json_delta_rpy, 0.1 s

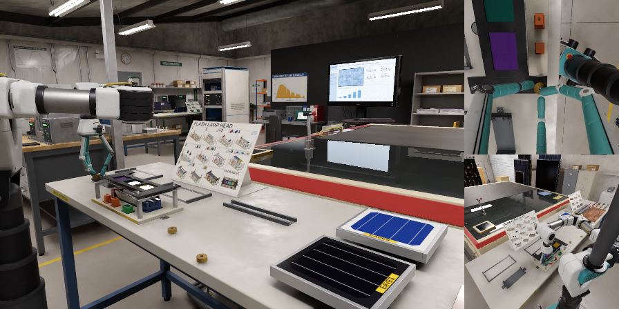R 274 71 104, 1 0 -100, -100 9 -1, 17, tips 0 -22 199, 1 2 191, -17 9 198. Base. Camera 355 -1173 374, 34 92 -18, 94 -35 -2

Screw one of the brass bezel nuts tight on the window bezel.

{"arm": {"grip": 0.28, "index": {"index_x": 5.7, "index_y": 2.3, "index_z": 1.0}}}
